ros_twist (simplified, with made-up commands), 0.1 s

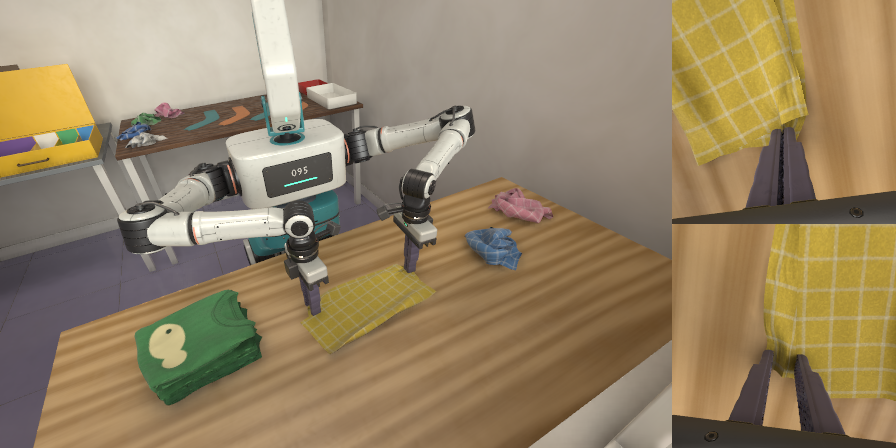R 428 -94 814, 2 0 -100, 100 8 2, 25. L 428 195 814, 0 -1 -100, -100 7 0, 2. Base. Camera 960 -233 1450, -75 31 -59, 42 91 -6

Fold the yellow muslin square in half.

right_twist: {linear: {x: 0.000, y: 0.000, z: 0.000}, angular: {x: 0.00, y: 0.00, z: 0.00}}
right_gripper: {position: 0.025}
left_twist: {linear: {x: 0.000, y: 0.000, z: 0.000}, angular: {x: 0.00, y: 0.00, z: 0.00}}
left_gripper: {position: 0.000}
cmd_vel: {linear: {x: 0.000, y: 0.000}, angular: {z: 0.00}}
